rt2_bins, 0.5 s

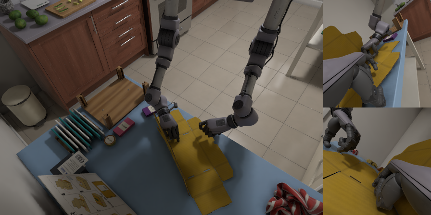R 473 -50 10, 44 45 -78, 56 54 63, 0, tips 21 44 80, 21 50 125, 5 43 74, -11 40 66, -27 37 60. L 378 82 18, 11 -26 -96, -36 89 -28, 29, tips 15 -16 108, 24 -76 110, 5 -44 74, -11 -40 66, -27 -38 59. Base. Camera 994 161 963, -56 -30 -78, -41 91 -6

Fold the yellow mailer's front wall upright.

0 126 129 128 128 128 128 255 128 128 128 128 128 128 128 128 128 128 128 128 128 128 128 135 121 120 128 128 128 178 128 128 128 128 128 128 128 128 128 128 128 128 128 128 128 128 128 128
